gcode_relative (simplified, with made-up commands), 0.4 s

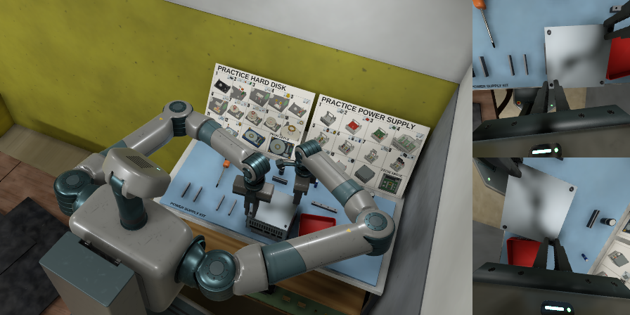R 576 -262 109, 0 0 -100, 95 32 0, 15. L 439 -149 109, 0 0 -100, 23 -97 0, 15. Base. Camera -365 -507 1496, 55 29 -78, 51 -86 4

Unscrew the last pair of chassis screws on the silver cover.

T1 G91 G1 X0.2 Y-0.4 Z0.2 A0.1 B0.1 C-48.3 S14.6
T2 G91 G1 X0.4 Y0.1 Z0.0 A-0.1 B0.2 C-48.5 S14.6
